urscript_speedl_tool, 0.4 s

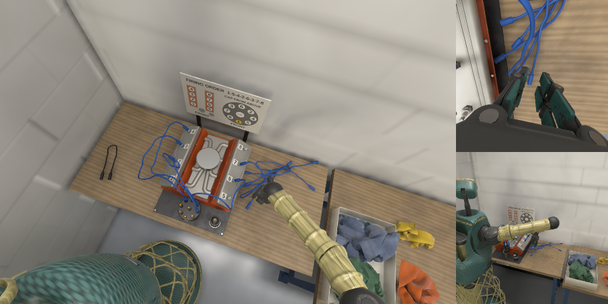R 232 1148 257, -7 99 14, 78 14 -60, 24. Base. Camera 1303, 6 91 40, 100 -6 0

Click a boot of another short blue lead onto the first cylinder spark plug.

speedl(in_tool([-0.024, 0.005, 0.136, 0.15, -0.16, -0.18]), a=5)
rq_move(199)
set_base([0.000, 0.000, 0.000])
